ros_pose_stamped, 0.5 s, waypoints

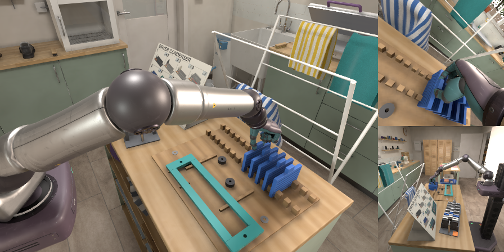R 745 -35 111, 0 0 -100, 99 10 0, 14, tips 15 26 124, 15 65 125, 7 44 71, -10 40 63, -21 39 57. Base. Camera 257 -480 639, 35 72 -59, 90 -44 0
pose: {position: {x: 0.7450, y: -0.0347, z: 0.1109}, orientation: {x: -0.669, y: -0.743, z: 0.001, w: 0.001}}
gripper: {position: 0.0141}
thumb: {thumb_x: 0.0148, thumb_y: 0.0255, thumb_z: 0.1241}
index: {index_x: 0.0152, index_y: 0.0652, index_z: 0.1252}
middle: {middle_x: 0.0066, middle_y: 0.0440, middle_z: 0.0715}
ring: {ring_x: -0.0100, ring_y: 0.0399, ring_z: 0.0635}
little: {little_x: -0.0213, little_y: 0.0395, little_z: 0.0571}
base: {forward: 0.0000, left: 0.0000, turn_left: 0.000}

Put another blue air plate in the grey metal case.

pose: {position: {x: 0.7358, y: -0.0206, z: 0.2234}, orientation: {x: -0.670, y: -0.743, z: 0.000, w: 0.000}}
gripper: {position: 0.0005}
thumb: {thumb_x: 0.0168, thumb_y: 0.0445, thumb_z: 0.1191}
index: {index_x: 0.0180, index_y: 0.0476, index_z: 0.1196}
middle: {middle_x: 0.0067, middle_y: 0.0441, middle_z: 0.0658}
ring: {ring_x: -0.0099, ring_y: 0.0398, ring_z: 0.0589}
little: {little_x: -0.0203, little_y: 0.0408, little_z: 0.0541}
base: {forward: -0.0001, left: 0.0001, turn_left: 0.000}
